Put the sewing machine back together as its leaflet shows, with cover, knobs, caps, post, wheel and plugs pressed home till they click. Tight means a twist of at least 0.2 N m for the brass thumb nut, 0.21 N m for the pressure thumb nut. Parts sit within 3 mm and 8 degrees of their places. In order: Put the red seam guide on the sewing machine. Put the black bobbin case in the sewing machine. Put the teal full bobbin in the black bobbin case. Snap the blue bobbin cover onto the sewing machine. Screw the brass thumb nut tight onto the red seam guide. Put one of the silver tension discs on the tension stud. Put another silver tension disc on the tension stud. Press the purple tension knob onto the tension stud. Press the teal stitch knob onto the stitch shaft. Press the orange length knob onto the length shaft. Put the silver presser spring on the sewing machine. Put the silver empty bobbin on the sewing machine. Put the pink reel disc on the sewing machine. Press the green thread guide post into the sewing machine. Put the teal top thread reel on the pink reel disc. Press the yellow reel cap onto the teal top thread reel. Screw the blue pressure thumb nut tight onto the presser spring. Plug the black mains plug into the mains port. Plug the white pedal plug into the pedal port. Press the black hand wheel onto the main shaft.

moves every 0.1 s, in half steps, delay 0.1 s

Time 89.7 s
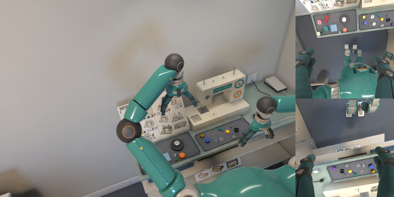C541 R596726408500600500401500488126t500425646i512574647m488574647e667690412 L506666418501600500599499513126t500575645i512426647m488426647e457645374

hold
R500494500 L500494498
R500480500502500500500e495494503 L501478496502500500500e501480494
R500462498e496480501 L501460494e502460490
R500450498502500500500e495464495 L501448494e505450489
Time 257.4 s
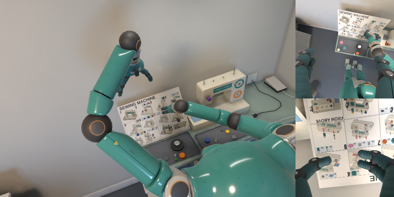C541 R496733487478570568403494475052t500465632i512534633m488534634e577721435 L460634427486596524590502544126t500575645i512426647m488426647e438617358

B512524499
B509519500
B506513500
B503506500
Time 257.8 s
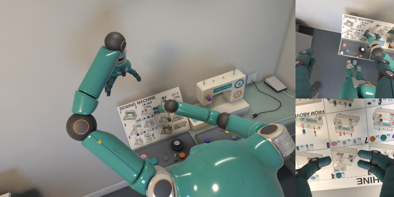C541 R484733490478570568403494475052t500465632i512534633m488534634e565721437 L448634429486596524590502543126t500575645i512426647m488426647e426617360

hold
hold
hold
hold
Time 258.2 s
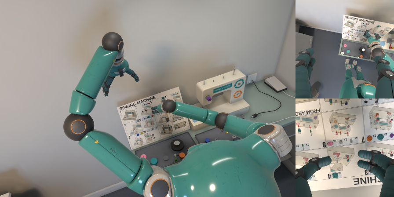C541 R483733490478570568403494475052t500465632i512534633m488534634e563721437 L447634430486596524590502543126t500575645i512426647m488426647e424617361

hold
hold
hold
hold
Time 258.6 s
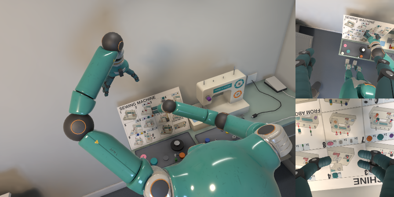C541 R483733490478570568403494475052t500465632i512534633m488534634e564721437 L447634430486596524590502543126t500575645i512426647m488426647e424617361

hold
R494508484494500499500
R488520462486502497500
R479536433477502494500
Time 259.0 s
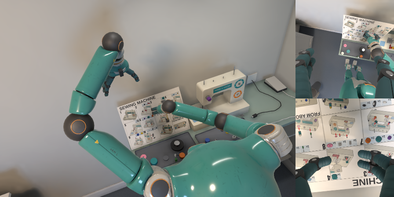C541 R482734487479572566403494476052t500465632i512534633m488534634e563721437 L447634430486596524590502543126t500575645i512426647m488426647e424617361

R470548411469502493500
R466554399465504490500
R466554399465504490500
R466556399465504492500
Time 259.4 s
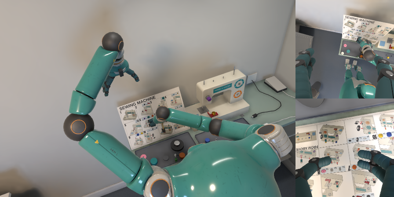C541 R475747465486588545402495480052t500465632i512534633m488534634e551724429 L447634430486596524590502543126t500575645i512426647m488426647e424617361

R466556399463504491500
R466556399464504489500
R466554399465504490500e456498461
R466556399465504490500e464486479
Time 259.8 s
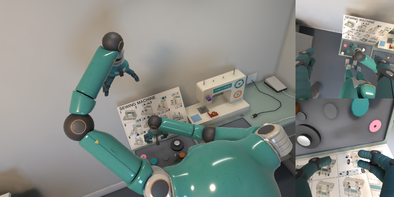C541 R469758445493597524401496484052t500465632i512534633m488534634e544726421 L447634430486596524590502543126t500575645i512426647m488426647e424617361

R467554406467504490500e469474493
R476542427473502492500e476478496
R484524453482502496500e484484496
R493512478490502500500e494492499
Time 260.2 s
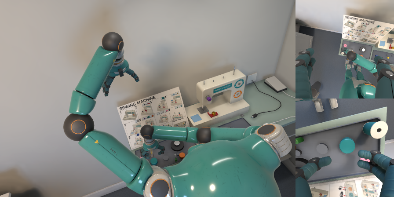C541 R463768427500600503401500486052t500465632i512534633m488534634e536722418 L447634430486596524590502543126t500575645i512426647m488426647e424617361

R498504493496500501500
hold
hold
R500512502500506500500e501498504
